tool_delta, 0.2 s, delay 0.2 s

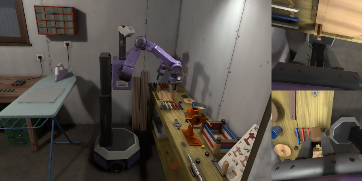R 334 554 1381, 1 100 0, -96 1 -27, 26. L 264 605 1814, -23 97 -1, 9 2 -100, 44. Base. Camera 760, 1 38 93, 100 -4 0

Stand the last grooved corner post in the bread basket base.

R384495492499499511474 L497500488500500500500 B500500500
